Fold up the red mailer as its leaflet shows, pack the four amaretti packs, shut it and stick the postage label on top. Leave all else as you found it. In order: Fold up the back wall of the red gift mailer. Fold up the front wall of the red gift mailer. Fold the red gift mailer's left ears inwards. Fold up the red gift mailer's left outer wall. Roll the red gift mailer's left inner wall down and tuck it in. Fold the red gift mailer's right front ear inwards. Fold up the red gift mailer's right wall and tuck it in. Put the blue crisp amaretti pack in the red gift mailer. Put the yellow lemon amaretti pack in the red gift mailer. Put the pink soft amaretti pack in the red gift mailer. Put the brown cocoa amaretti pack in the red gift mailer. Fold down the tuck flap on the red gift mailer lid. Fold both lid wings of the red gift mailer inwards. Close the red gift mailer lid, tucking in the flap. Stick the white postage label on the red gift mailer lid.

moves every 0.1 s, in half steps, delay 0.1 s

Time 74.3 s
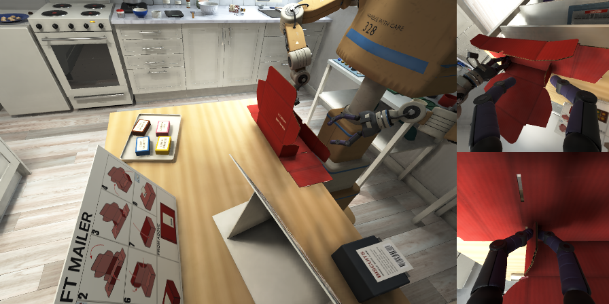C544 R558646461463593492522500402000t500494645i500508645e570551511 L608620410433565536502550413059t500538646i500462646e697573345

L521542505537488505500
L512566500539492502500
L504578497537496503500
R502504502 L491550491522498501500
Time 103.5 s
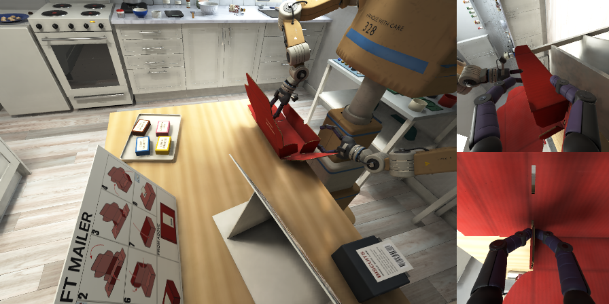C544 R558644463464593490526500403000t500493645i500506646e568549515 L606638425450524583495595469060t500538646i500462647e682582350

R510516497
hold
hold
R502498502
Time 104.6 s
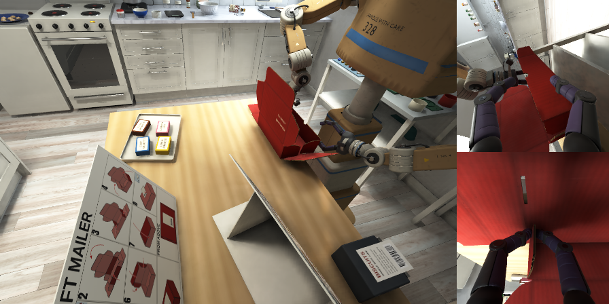C544 R559647462463593492521500402000t500493645i500506646e570552511 L607635431448525582490593465059t500538646i500462647e683583351

R500504502 L476476572492498513500e487526538
R500504502 L473480565492496511500
L484488541
L496494515
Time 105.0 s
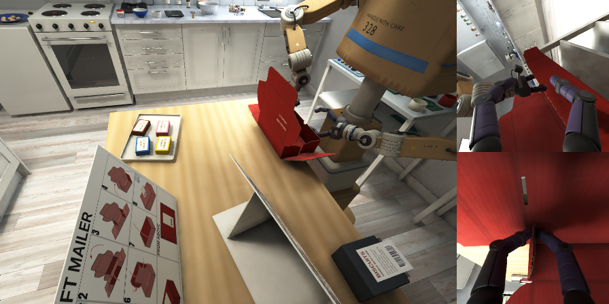C544 R559647462463592492521500402000t500493645i500506646e570553511 L602630446445525579481589458059t500538646i500462647e681588359

hold
hold
hold
L492496499493504505500
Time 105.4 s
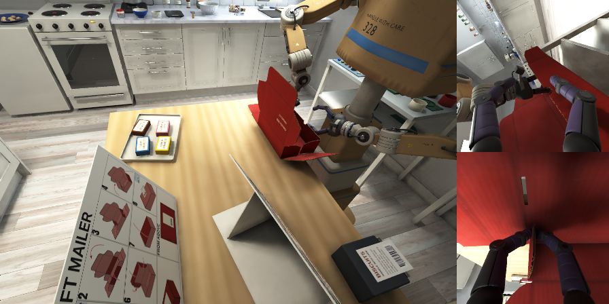C544 R559647462463592492521500402000t500493645i500506646e570553511 L601630447444526579481589458059t500538646i500462647e680588360

L481492497485510510500
L477490495483512511500
L477492497485510508500
L486494498491506505500
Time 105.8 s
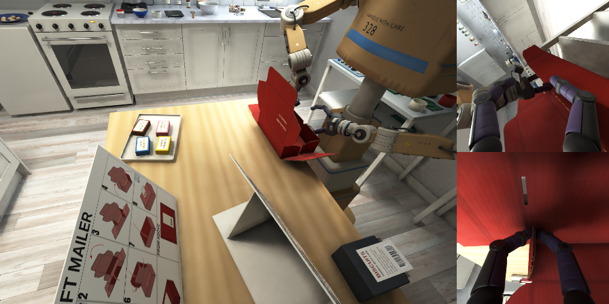C544 R559647462463593492521500402000t500493645i500506646e570553511 L598629447448530580473583451059t500538646i500462647e676588358

L498496500498500502500
L517502504509492495500t500501500
L535508501518484485500
L550510481522478483500
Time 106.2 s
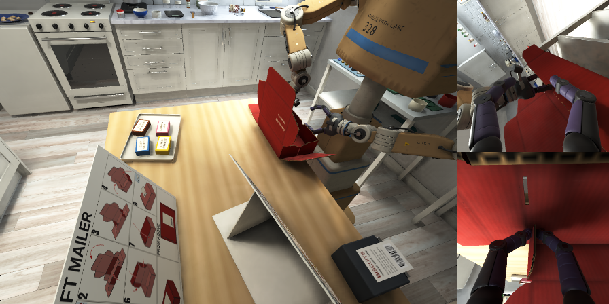C544 R559647462463592492521500402000t500493645i500506646e570553511 L599629446447529579476585453059t500538646i500462647e675587358

L558512457518474483500
L561512436512472486500
L558514425506472489500
L552518415502470488500
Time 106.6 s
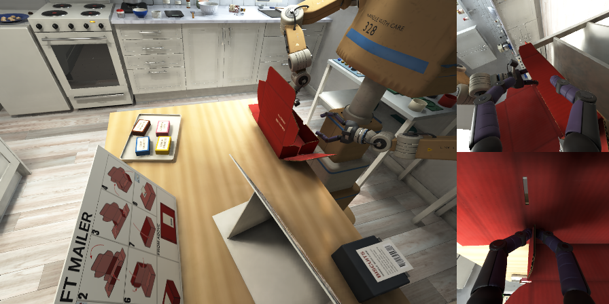C544 R559647462463592492521500402000t500493645i500506646e570553511 L610632435436528571495591460060t500538646i500462647e691584356

L546526412498470488500
L538532412492470489500
L530536413488472490500
L522538414489472492500
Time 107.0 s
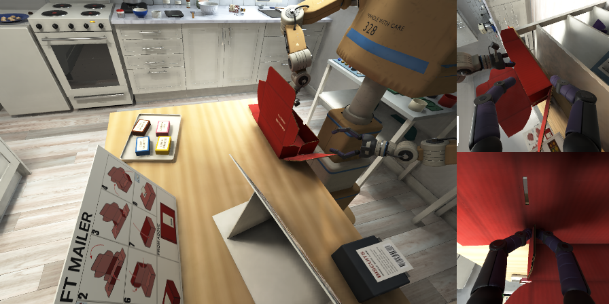C544 R559647462463592492521500402000t500493645i500506646e570553511 L619639415425536555512590458060t500538646i500462647e705576352

L515542413487470494500
L498544419487472494500
L484544430491478495500
L486528458493486497500
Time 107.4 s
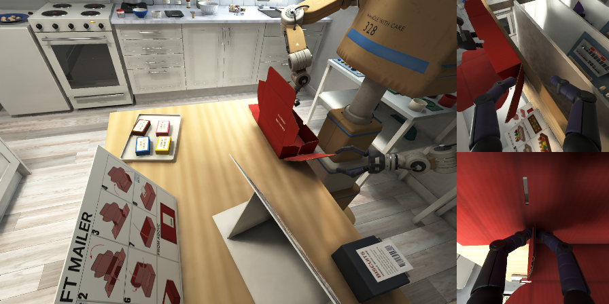C544 R559647462463592492521500402000t500493645i500506646e570553511 L620648396418544536525585454060t500538646i500462647e709573352

hold
hold
L501496504500500500500
hold
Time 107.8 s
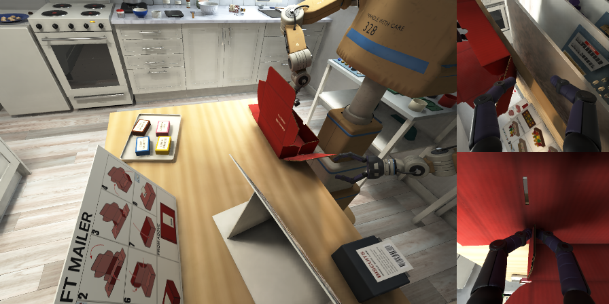C544 R559647462463592492521500402000t500493645i500506646e570553511 L619651393417545533528584454060t500538646i500462647e709575353

hold
L475498494
L450498487498502498500
L439496485
L444490488499502496500
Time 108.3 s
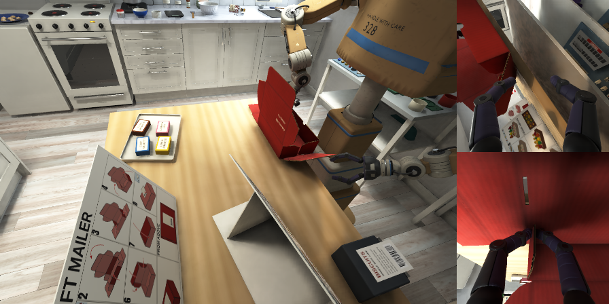C544 R559647462463592492521500402000t500493645i500506646e570553511 L613651391417545533528584453060t500538646i500462647e706576353

L451474499495500493500
L465460507492498489500
L479462511495498491500
L486470512
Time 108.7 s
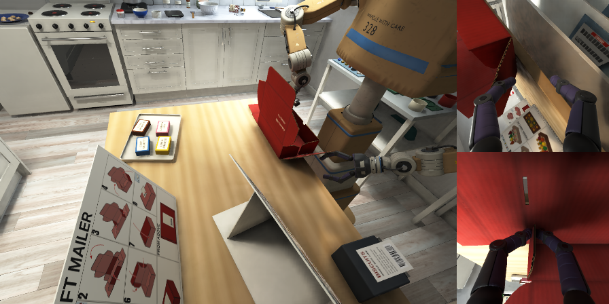C544 R559647462463592492521500402000t500493645i500506646e570553511 L603647390420551531532581451060t500538646i500462647e700577350

L488472514
L487468518
L485464524503500504500
L484464531503502508500i500499499
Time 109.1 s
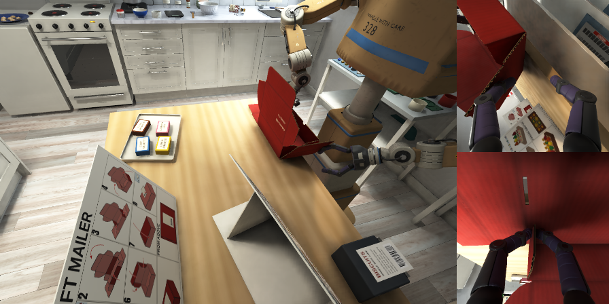C544 R559647462463592492521500402000t500493645i500506646e570553511 L600640393420552530534580450059t500538646i500463647e699576349

L474466530506504511500
L460470530508506515500
L446480534513508522500
L441490539514510524500
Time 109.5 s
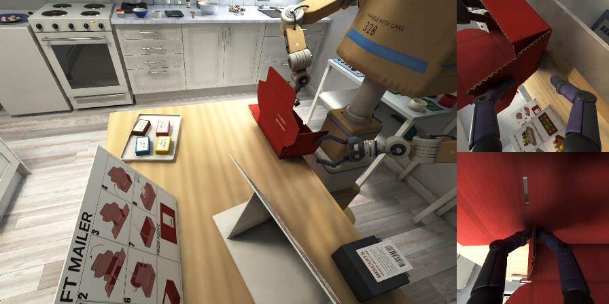C544 R559647462463592492521500402000t500493645i500506646e570553511 L594634399418545535526584453059t500538646i500463646e697579351

L459498538500508514500
L483502535486506500500i500498501
L494504531479506493500
L498504527478506491500i500496502
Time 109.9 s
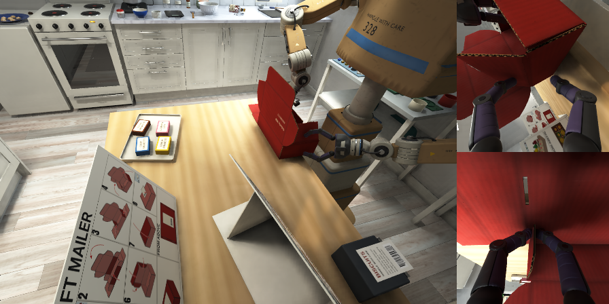C544 R559647462463592492521500402000t500493645i500506646e570553511 L585633406415535540514587453058t500538646i500464645e690584356

L498500516485504494500
L501500508i500498501
L503500504498500498500
hold
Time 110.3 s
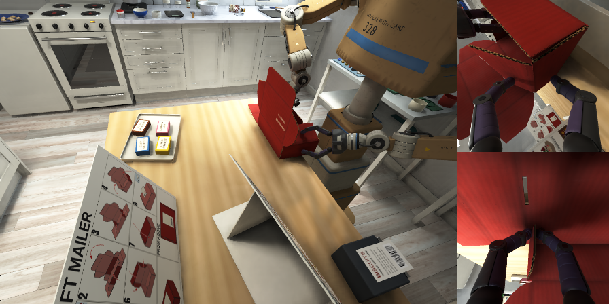C544 R559647462463592492521500402000t500493645i500506646e570553511 L584633409418542539516581444061t500538646i500461647e688585357

L503500504i500501500
hold
L501500506498500498500
L500500512487502494500i500502500
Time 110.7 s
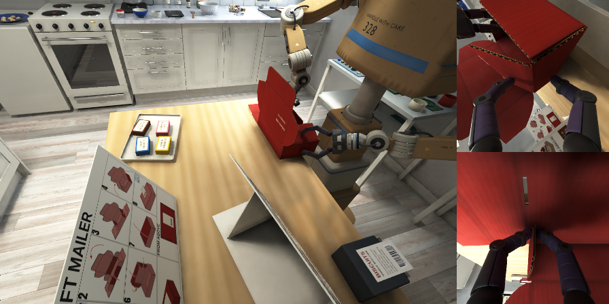C544 R559647462463592492521500402000t500493645i500506646e570553511 L584633409418543538516581444062t500538646i500460647e688585357

L497502519474504488500
L495502521470506486500i500502500e471508506
L495502519470504486500i500502499e467510509
L496504517469504484500i500503499e466514515
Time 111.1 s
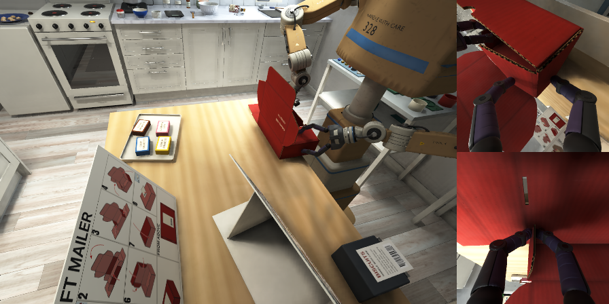C544 R559647462463592492521500402000t500493645i500506646e570552511 L583635412423555532520569431061t500539646i500461647e685587358

L496504515471504484500e468514519
L498502510480504491500t500499500e478510515
hold
hold
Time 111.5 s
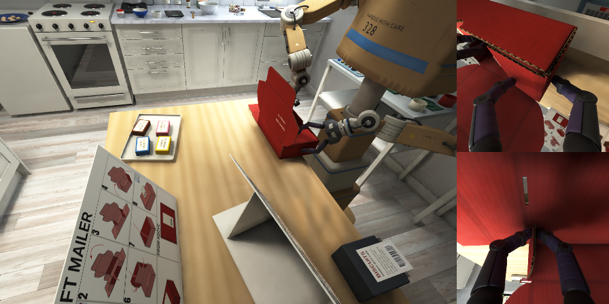C544 R559647462463592492521500402000t500493645i500506646e570553511 L583636414428566524523555420060t500540646i500463646e680589361

L501498504t500498500
L501500504498500498500t500495499i500506500
L497506505487502492500t500493499i500509499
L490512503476504485500
R502504502500500498500 L490516503469504484500i500508499
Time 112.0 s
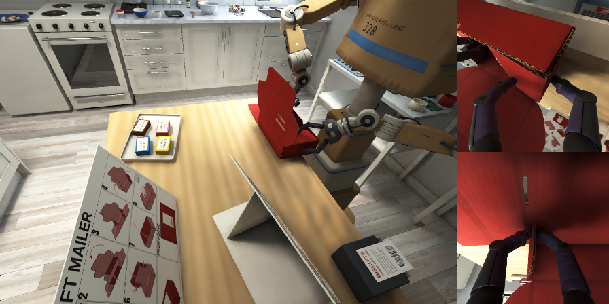C544 R559647462463592492521500402000t500493645i500506646e570553511 L582636414430568522524551417057t500538646i500465646e678590362

L495516505467502483500t500496500i500505500
L499516504467502483500t500493500i500506500
L498518502467502481500
L500518502469502480500t500494500i500506500
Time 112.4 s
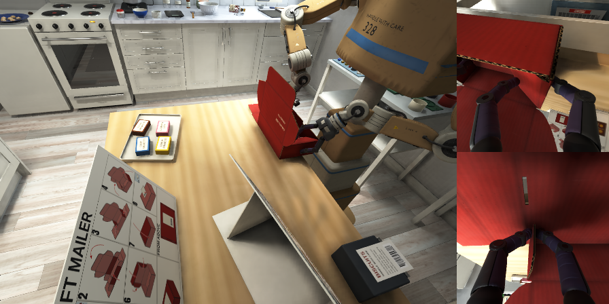C544 R559647462463592492521500402000t500493645i500506646e570553511 L582640414440580506527527408047t500534645i500470646e668591366

L500516502469500480500t500493499i500508499
L500516500467500481500t500492499i500509499
L500512498469500484500t500491498i500509498
L501508494480500491500t500490498i500509498
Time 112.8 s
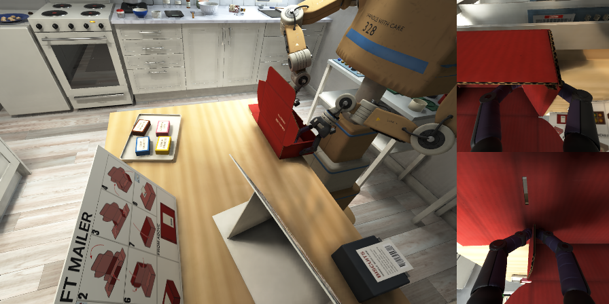C544 R559647462463593492521500402000t500493645i500506646e570553511 L582644413451586487528501404035t500529645i500477645e652589369

L503502493495498497500t500489498i500509499
L505498493514498502500t500490498i500509498
L505496493529500506500t500490498i500511497
L505494491534500509500t500489497i500513496
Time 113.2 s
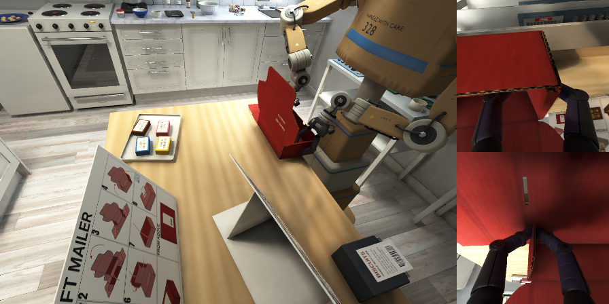C544 R559647462463593492521500402000t500493645i500506646e570553511 L582645412455588483528496404024t500522645i500482645e651589370

L502492490534500513500t500489497i500515495
L502494488534500513500t500489497i500517494
L504496485530498512500t500488497i500519493
L506500487521498507500t500487496i500521492
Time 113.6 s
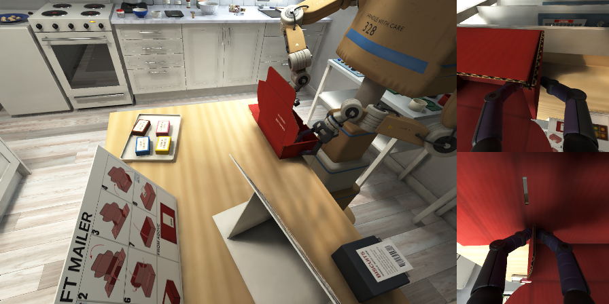C544 R559647462463593492521500402000t500493645i500506646e570553511 L582644410449586506527522406019t500519644i500483645e674595379

L504500489511498504500t500488496i500525489
L505500491507498503500i500528487
L505498491507498503500t500489496i500530486
L502496490517500506500t500489495i500531484e508500525
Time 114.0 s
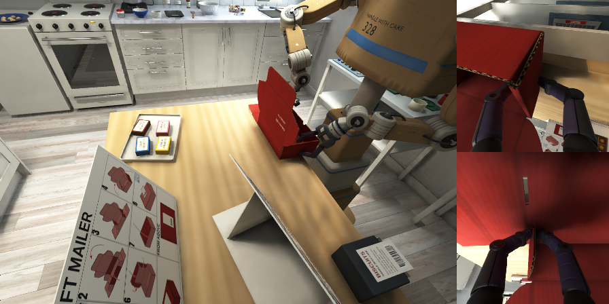C544 R559647462463593492521500402000t500493645i500507646e570553511 L583644409445582515526534409018t500515644i500480647e681596386

L502496490525498508500t500488495i500532483e506500527
L505496493521498505500t500487495i500533483e502500514
L503496495t500487495i500533482
hold
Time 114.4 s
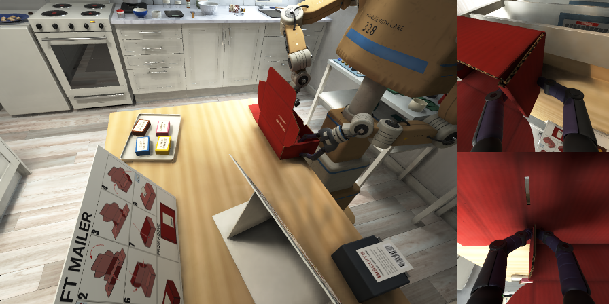C544 R559647462463593492521499402000t500493645i500507646e570553511 L583644408442577525524546415014t500514643i500484646e682596390

Lt500486494i500531482
hold
hold
Lt500483493i500529482
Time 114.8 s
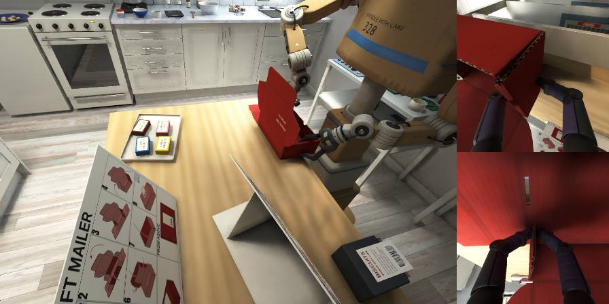C544 R559647462463593492521500402000t500493645i500507646e570553511 L583644408442577526525547415007t500513643i500489645e682596390

hold
L500496500494500499500
L498498502481500497500
L499498504473498494500
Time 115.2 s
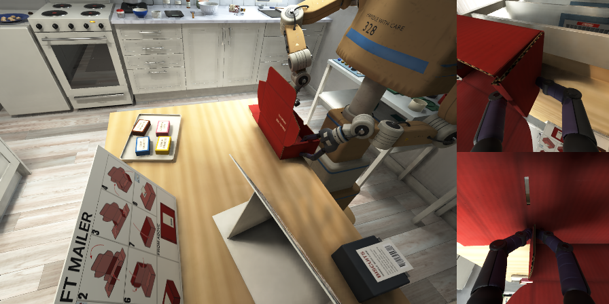C544 R559647462463593492521500402000t500493645i500507646e570553511 L583644408443578525525545414005t500511643i500490644e682596390

L499496506471498492500
L499498508470500490500
L501500508468500491500t500486494i500524486
L503502506475500494500t500483492i500526485
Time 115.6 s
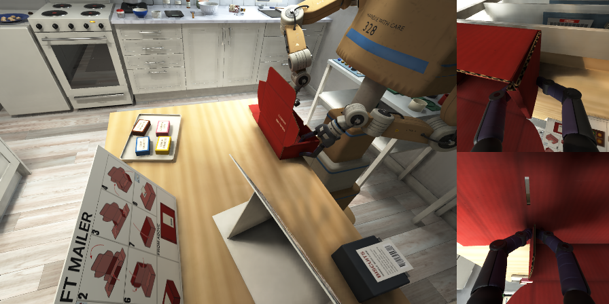C544 R559647462463593492521500402000t500493645i500507646e570553511 L583644408448585507527524407004t500512644i500492643e678596384

L502502502487500496500
Lt500482491i500526485
hold
hold
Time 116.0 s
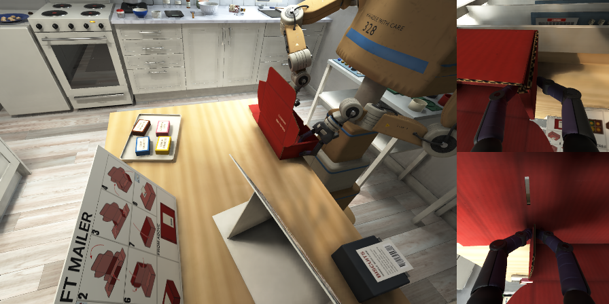C544 R559647462463593492521500402000t500493645i500507646e570553511 L583645408450587497528512405003t500512644i500492643e669594375

hold
Le489494479
Le480488462
Le479486465
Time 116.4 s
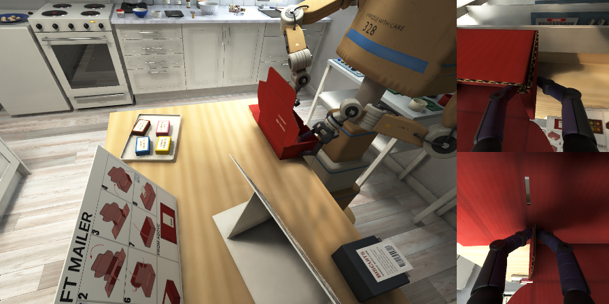C544 R559647462463593492521500402000t500493645i500507646e570553511 L583645408450587497528512405003t500512644i500492643e668594373

Le480486471
Lt500487494i500519490e480488475
L504498499500500498500t500496499i500506498
L504496499498500498500t500501500i500499500
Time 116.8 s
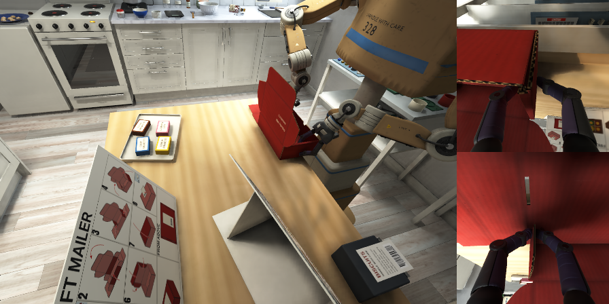C544 R559647462463593492521500402000t500493645i500507646e570553511 L583645408450587496528512405004t500512644i500492643e663590366

Lt500504500i500498500
L502496500498502498500t500506500i500495500
L502494500t500519501i500480501
L502486500500500502500t500521501i500471501
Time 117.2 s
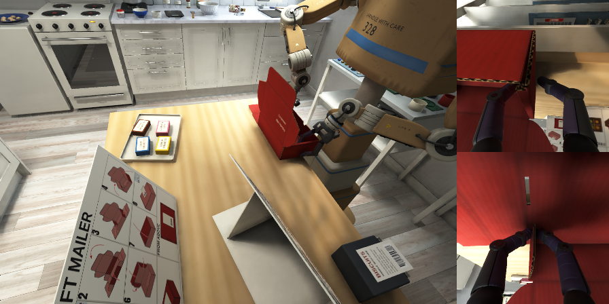C544 R559647462463593492521500402000t500493645i500507646e570553511 L583644408451587495527510404015t500517645i500486644e662590365

L500460502511498508500t500517501i500477501
L498436502522498515500i500490501
L496432501527498518500
L492438499527498518500e557520554
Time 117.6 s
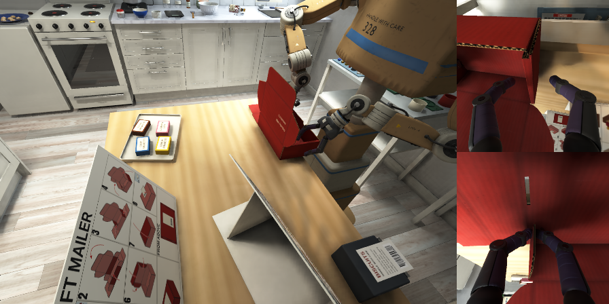C544 R559647462463593492521500402000t500493645i500507646e570553511 L583635408445583504527523406059t500537646i500462646e669592367

L490446499529496516500e539516559
L492454499529496516500e523510547
L490460503529496516500e514506526
L489468510528498514500e510502511
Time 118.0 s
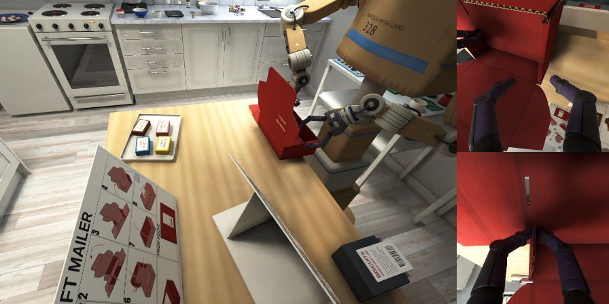C544 R559647462463593492521500402000t500493645i500507646e570553511 L580624408435573519525545414059t500538646i500462646e678595378

L487476520530498514500e510502511
L484488531530498514500
L483510535526498512500
L486528530520498511500
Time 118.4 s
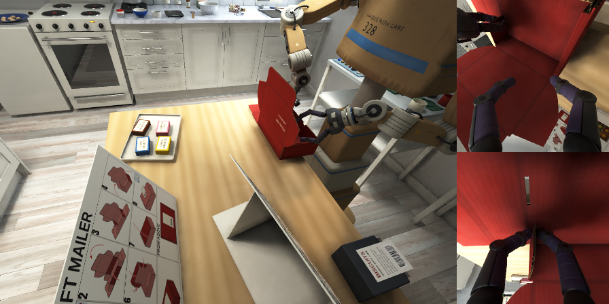C544 R559647462463593492521500402000t500493645i500507646e570553511 L576620413428561533521565427059t500538646i500462646e681596381

L494532517511498506500
L501530506
L502526502
L502530502t500505500
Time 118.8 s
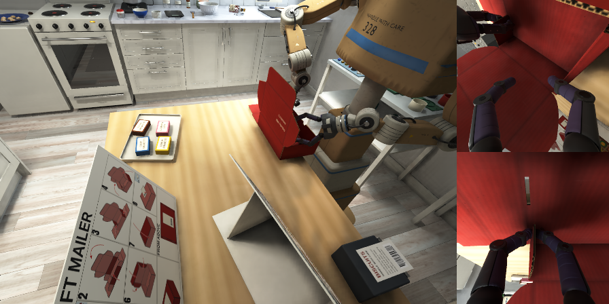C544 R559647462463593492521500402000t500493645i500507646e570553511 L575626416425555537519571432053t500532645i500462646e684596386

L502526502t500509501
L503518504t500513502
L503504504t500517502
L503486504504500499500t500519502
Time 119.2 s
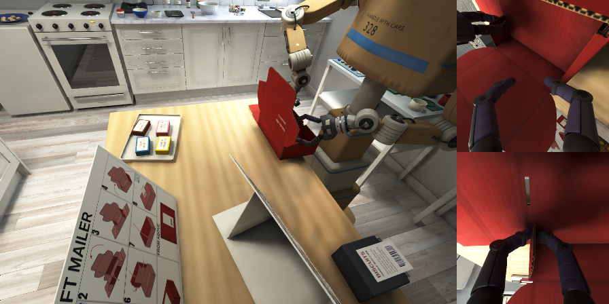C544 R559647462463592492521500402000t500493645i500507646e570553511 L575627415425556536520570431050t500529644i500462646e684596386

L502474502t500518502
L504466497500500500500t500513501
L508470489489502496500
L513478480476502489500t500496500
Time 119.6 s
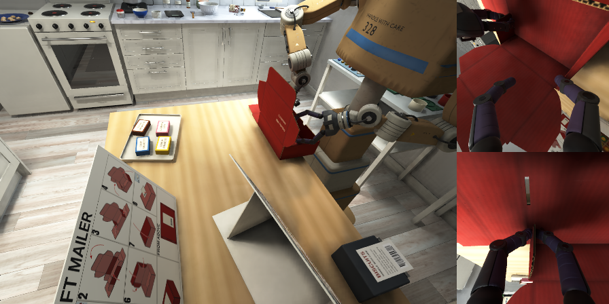C544 R559647462463593492521500402000t500493645i500507646e570553511 L575621415426557535520569431069t500548647i500462646e683596385

L517494475467504485500t500492499
L515508476465504485500t500491499
L513518482465504483500
L511520490465502483500
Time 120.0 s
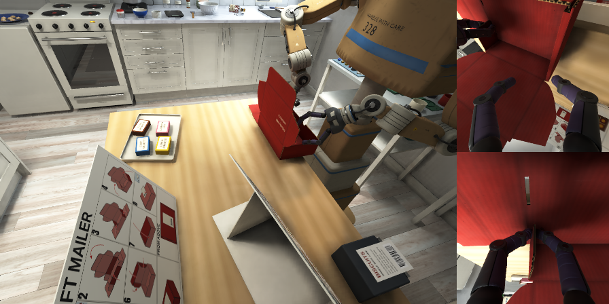C544 R559647462463593492521500402000t500493645i500507646e570553511 L578622409433571522525549416061t500540646i500462646e678596380

L506522497465502483500
L507526503465502483500
L507530505465502483500
L505534507465500483500
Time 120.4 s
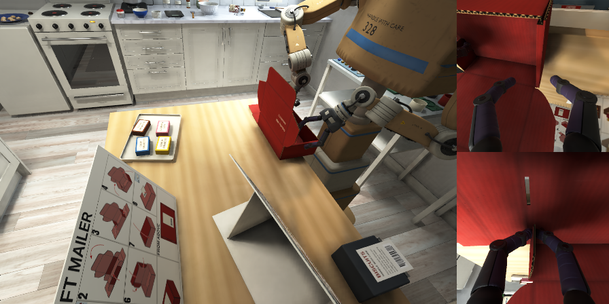C544 R559647462463593492521500402000t500493645i500507646e570553511 L580628408444583503528522406060t500538646i500462646e670594373

L504536512467500483500
L504542514467502481500
L504558514471502482500
L503566510480502487500
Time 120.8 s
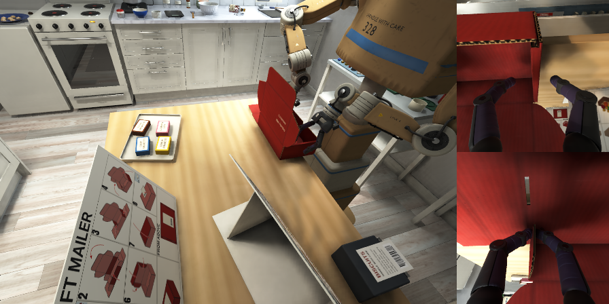C544 R559647462463593492521500402000t500493645i500507646e570553511 L581637409454587482528495404060t500538646i500462646e653589369

L503550504489502494500
L503528504
L502518502
L504518499
